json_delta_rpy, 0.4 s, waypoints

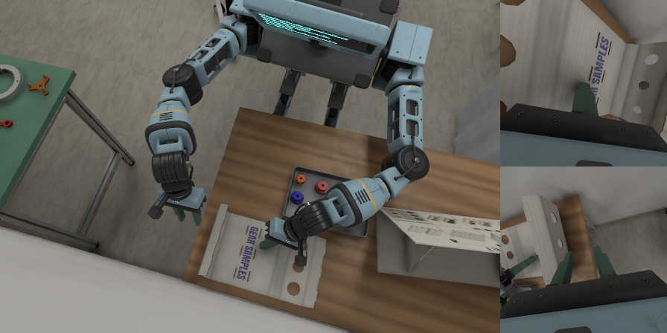R 758 -183 894, 32 17 -93, 7 -99 -15, 40. L 744 28 797, 39 -51 -77, 5 -82 57, 0. Base. Camera 887 71 1792, -34 -16 -93, -34 94 -3

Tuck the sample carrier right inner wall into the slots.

{"right": {"position": {"x": -3.8, "y": 68.1, "z": -3.3}, "grip": 0.45}, "left": {"position": {"x": 0.1, "y": -1.6, "z": -9.3}, "rotation": {"roll": 0.5, "pitch": 0.7, "yaw": -0.1}}, "base": {"forward": 0.0, "left": 0.1, "turn_left": 0.0}}
